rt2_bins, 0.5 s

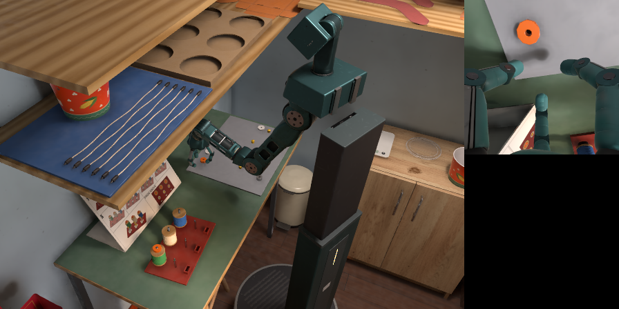R 545 98 946, -1 1 -100, -96 27 1, 54, tips 0 -35 152, 31 18 152, -31 18 152. Base. Camera -610 916 2223, 56 -50 -66, -66 -75 1

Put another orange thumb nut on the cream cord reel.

0 149 97 114 128 128 128 161 128 128 128 128 128 128 128 128 128 128 128 128
